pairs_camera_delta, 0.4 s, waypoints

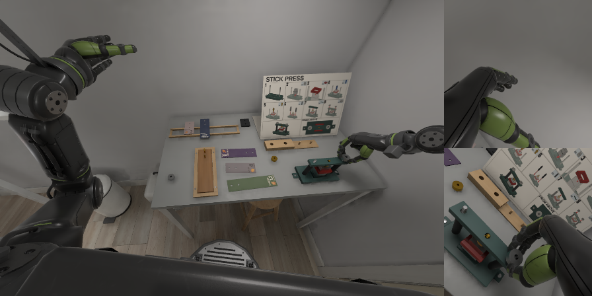R 466 32 556, 0 64 77, -33 -73 60, 18, tips 14 28 124, 25 61 126, 6 61 125, -10 42 56, -22 42 51. L -252 -250 359, 61 -58 54, 79 45 -42, 96, tips 15 12 123, 21 -106 124, 4 -106 125, -13 -107 122, -28 -104 102. Base. Camera 577, 0 -63 -77

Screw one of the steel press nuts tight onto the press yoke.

R: position x=+0 y=+1 z=+0 rotation rx=+0.0 ry=+20.3 rz=+24.7 grip=-15 thumb thumb_x=+4 thumb_y=+18 thumb_z=-5 index index_x=-3 index_y=-12 index_z=-4 middle middle_x=+0 middle_y=-9 middle_z=-4 ring ring_x=+0 ring_y=+2 ring_z=-1 little little_x=+0 little_y=+0 little_z=+0 | L: position x=+0 y=+0 z=+0 rotation rx=+0.1 ry=+0.0 rz=-0.1 | base forward=+0 left=+0 turn_left=+0.0
